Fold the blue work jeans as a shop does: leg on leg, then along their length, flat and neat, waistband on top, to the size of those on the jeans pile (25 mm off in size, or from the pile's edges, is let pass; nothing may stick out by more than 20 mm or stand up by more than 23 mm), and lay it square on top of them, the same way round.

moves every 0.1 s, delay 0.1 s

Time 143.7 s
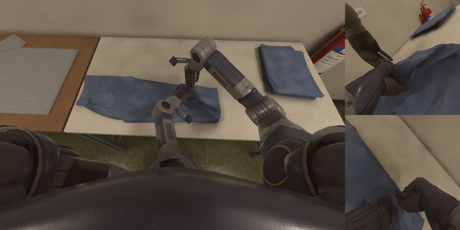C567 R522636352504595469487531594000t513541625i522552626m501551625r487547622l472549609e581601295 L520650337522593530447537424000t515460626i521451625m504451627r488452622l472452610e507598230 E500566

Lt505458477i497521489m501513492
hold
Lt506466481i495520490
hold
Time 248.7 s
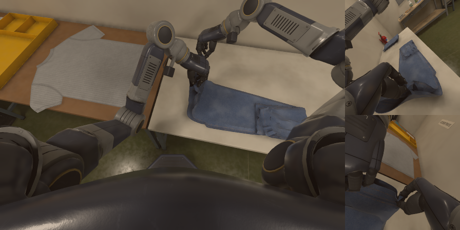C567 R536606368500600500410500543000t516537625i522552626m509552627r488547622l472549609e606550297 L527607331512599500401512508000t515462625i521451625m506451627r487453621l473451610e462610290 E500566

R501496499500499499500 L505494497500500501500
L501497498500500501500
R499498499501499500500 L499499499
hold
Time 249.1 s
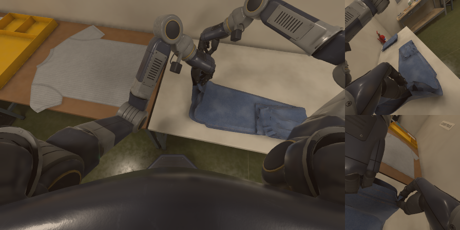C567 R537605368500600500409500542000t516537625i522552626m509552627r488547622l472549609e606550297 L530605330509600500401509508000t515462625i521451625m506451627r487453621l473451610e464608292 E500566

R499499499500500500500
hold
hold
L498499498
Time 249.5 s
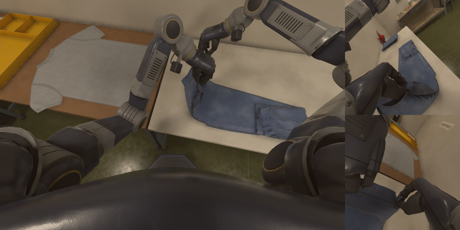C567 R537605368500600500409500541000t516537625i522553626m509552627r488547622l472549609e607550296 L530605330509600500401509508000t515461625i521451625m506451627r487453621l473451610e464608292 E500566

hold
L498500498
hold
hold
